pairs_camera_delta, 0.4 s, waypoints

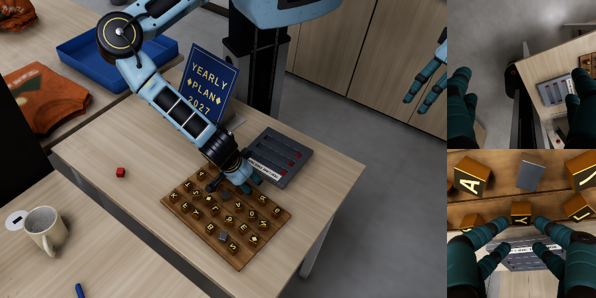R 61 86 985, 33 40 85, -64 -57 52, 28, tips 19 -22 131, 19 22 131, -19 22 131, -19 -22 131. L 442 -116 740, 0 66 75, -88 36 -31, 112, tips 19 66 131, 19 -66 131, -19 -66 131, -19 66 131. Base. Camera 836, 0 -67 -75

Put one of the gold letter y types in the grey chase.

R: position x=+0 y=+4 z=+5 rotation rx=-0.2 ry=-0.1 rz=+0.0 grip=-24 thumb thumb_x=+0 thumb_y=+9 thumb_z=-1 index index_x=+0 index_y=-10 index_z=-1 middle middle_x=+0 middle_y=-9 middle_z=-1 ring ring_x=+0 ring_y=+9 ring_z=-1 | base forward=+0 left=+0 turn_left=+0.0
